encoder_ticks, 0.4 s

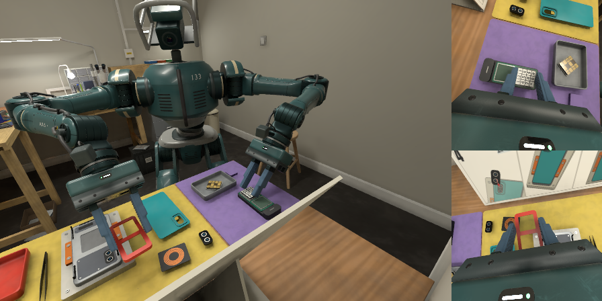R joints 94 35 -93 83 77 -50 -155, 656 -118 78, 59 32 -74, 47 -88 0, 47. L joints 85 54 -89 101 -78 50 -27, 521 141 29, 27 -59 -76, -92 -39 -2, 37. Torso joints 245. Base. Camera 956 8 360, -89 15 -44, 20 98 -6
3114,2448,988,2987,2919,1480,287,47,3016,2666,1036,3199,1166,2617,1746,37,245,0,0,2048

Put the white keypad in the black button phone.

3114,2447,988,2986,2919,1480,286,36,3014,2655,1034,3191,1165,2617,1748,28,245,0,0,2048
